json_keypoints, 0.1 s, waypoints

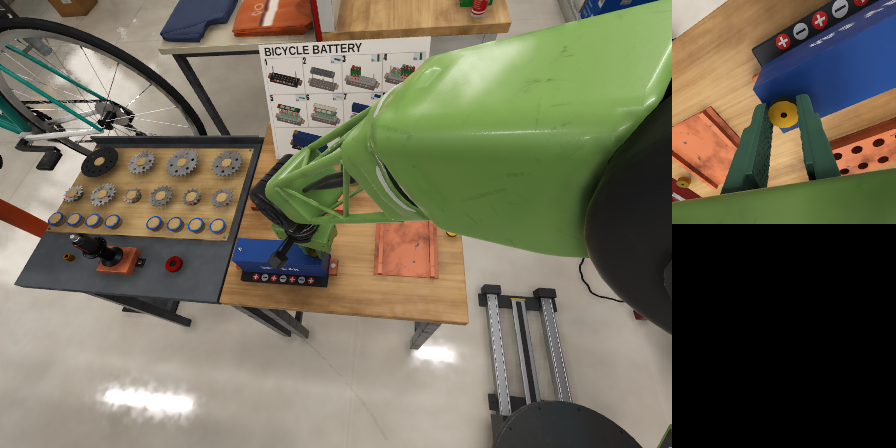R 874 124 92, 0 0 -100, 90 45 0, 24. Camera 595 225 727, 41 -25 -88, -69 -71 -12
{"arm": {"points": [874.2, 124.4, 212.1, 854.6, 114.3, 92.1, 894.1, 134.0, 92.1]}}

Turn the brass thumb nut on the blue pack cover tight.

{"arm": {"points": [874.1, 125.3, 213.0, 858.3, 130.8, 93.0, 889.6, 119.5, 92.9]}}
